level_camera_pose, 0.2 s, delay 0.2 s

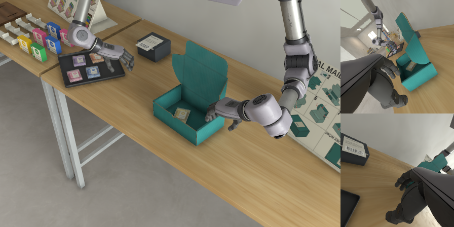R -204 989 1385, 23 97 1, 97 -23 10, 65, tips 15 7 124, 24 86 125, 5 87 125, -14 87 122, -36 86 110. L 181 928 989, -18 97 19, 67 26 -69, 52, tips 15 -13 124, 23 -80 126, 5 -80 125, -14 -81 122, -35 -81 109. Base. Camera 1915, 0 67 74, 100 0 0
R449747596523597501597477510065t500500500i500500500m500500500r500500500l500500500 L545732497482597519567526431052t500500500i500500500m500500500r500500500l500500500 B500500500

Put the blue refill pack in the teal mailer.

R428750609519598504596481522065r500499500 Li500499500l500501500
